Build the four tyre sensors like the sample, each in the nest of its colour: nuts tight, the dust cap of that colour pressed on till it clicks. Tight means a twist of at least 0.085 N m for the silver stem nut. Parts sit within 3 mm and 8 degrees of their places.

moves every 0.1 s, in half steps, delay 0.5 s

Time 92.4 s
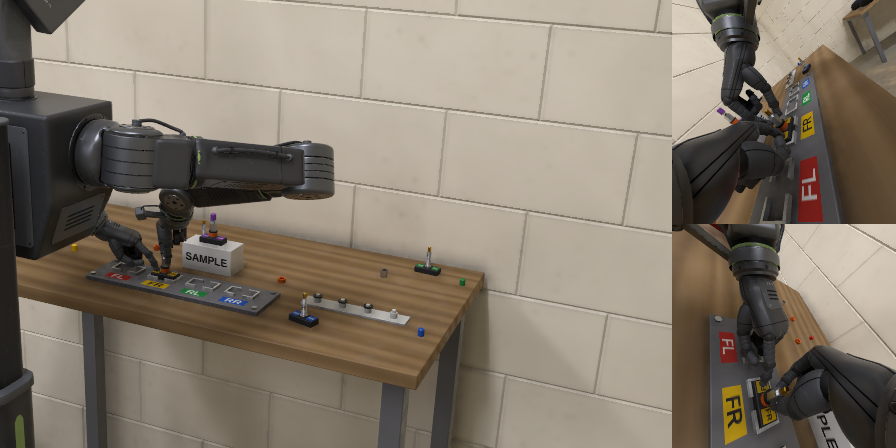C518 R419661677500600500466500594003t512529605i514550605m505538559r492534552l482534547e491595620 L401670681522598501403522495000t527435579i524408602m505466554r491468549l481469546e298610693

Rt489505500i510496500
Rt492506500i507494500
Rt500508499i501492499 Li499507502
Rt507512498i496489497
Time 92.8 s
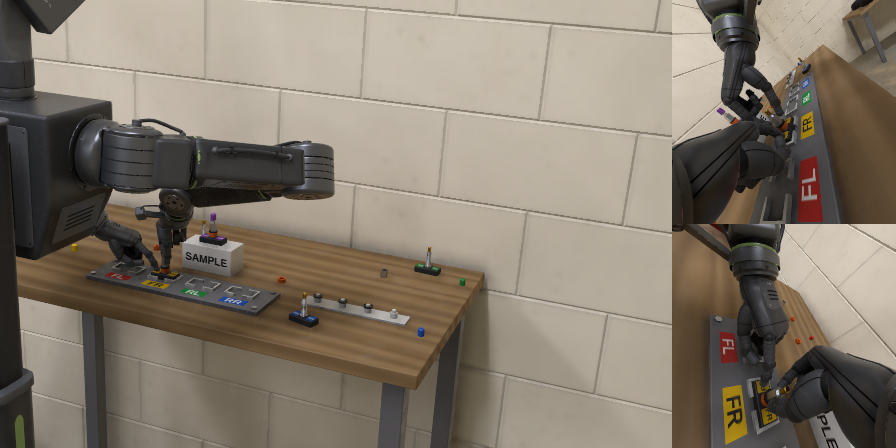C518 R419661677500600500466500594008t513525605i513554605m505538559r492534552l482534547e491596620 L401670681522598501403522495000t527435579i524408602m505466554r491468549l481469546e298610693

Rt511513497i494487495
Rt511507499i495491497
hold
Rt510508498
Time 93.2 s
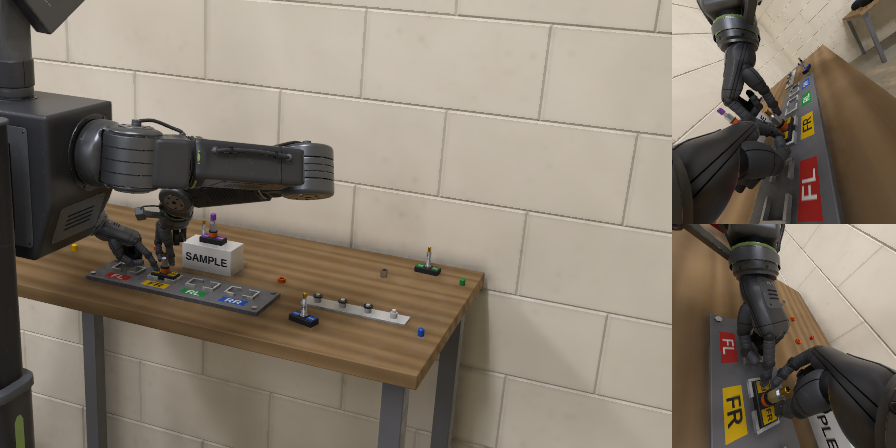C518 R419661677500600500466500594002t502529605i523550606m505538559r492534552l482534547e491596620 L401670681522597501403522495000t527435579i524408602m505466554r491468549l481469546e298610693

Rt509510497i497489496
Rt509511496i497489495
Rt509512495i497488495
Rt508513495 Li500507502
